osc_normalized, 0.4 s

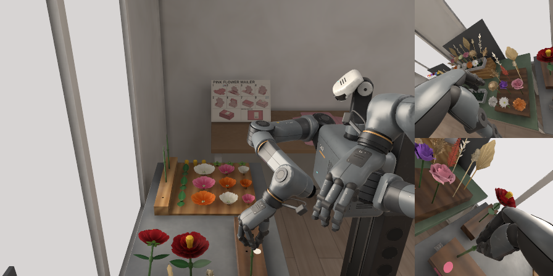R 437 290 203, 0 0 -100, 97 23 0, 0, tips 17 38 124, 24 48 124, 6 53 124, -13 41 61. L 300 479 472, 0 0 -100, -82 -58 -1, 96, tips 17 13 122, 29 -106 123, 6 -107 125, -18 -107 121. Base. Camera 594 1067 910, -3 -91 -42, -100 4 -1

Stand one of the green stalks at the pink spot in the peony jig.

[0.000, 0.002, -0.026, 0.000, 0.000, 0.000, 0.61, -0.005, -0.105, 0.006, 0.012, 0.128, 0.012, 0.000, 0.099, 0.005, 0.000, -0.006, 0.032, 0.000, 0.000, 0.000, 0.000, 0.000, 0.000, -1.00, 0.000, 0.000, 0.000, 0.000, 0.000, 0.000, 0.000, 0.000, 0.000, 0.000, 0.000, 0.000, 0.000, 0.000, 0.000]
